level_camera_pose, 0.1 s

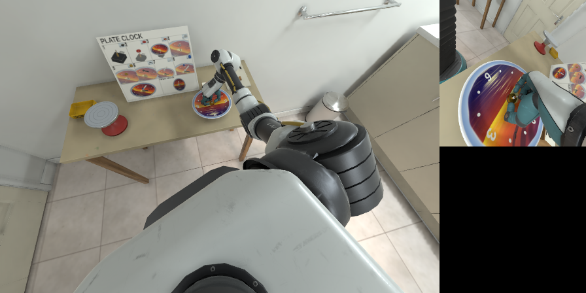R -43 620 538, 0 100 0, -91 0 -42, 15, tips 17 26 106, 17 68 108, 6 43 74, -10 40 66, -21 39 59. Base. Head -35 65. Camera 1505, 0 91 42, 100 0 0
R489655385500600500409500458015t500500500i500500500m500500500r500500500l500500500 B500500500 E500500

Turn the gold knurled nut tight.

R489655385500600500407500463008t501505500i501495500l500499500 E501500
